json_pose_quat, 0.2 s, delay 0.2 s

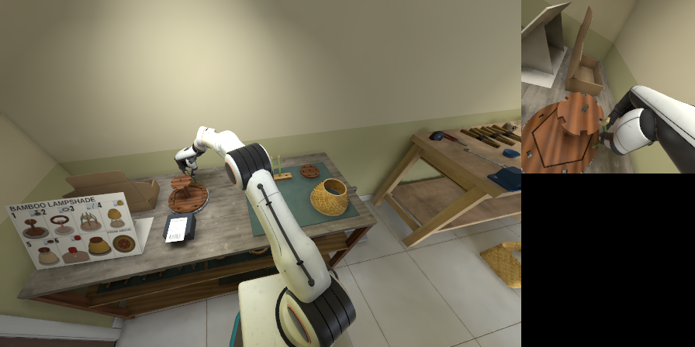R 759 390 141, 0 7 -100, 49 87 6, 0, tips 22 52 177, 23 81 178, 10 64 89, -15 61 80, -31 59 74. Base. Camera 23 142 822, 69 -14 -71, -19 -98 0
{"arm": {"position": [0.759, 0.390, 0.141], "rotation": [0.011, -0.255, -0.966, -0.033], "gripper": 0.000, "thumb": [0.022, 0.052, 0.177], "index": [0.023, 0.081, 0.178], "middle": [0.010, 0.064, 0.089], "ring": [-0.015, 0.061, 0.080], "little": [-0.031, 0.059, 0.074]}, "base": [0.000, 0.000, 0.000]}

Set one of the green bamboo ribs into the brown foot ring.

{"arm": {"position": [0.757, 0.393, 0.135], "rotation": [-0.005, -0.254, -0.967, -0.024], "thumb": [0.024, 0.062, 0.174], "index": [0.025, 0.070, 0.175], "middle": [0.009, 0.064, 0.089], "ring": [-0.015, 0.062, 0.079], "little": [-0.030, 0.059, 0.074]}}
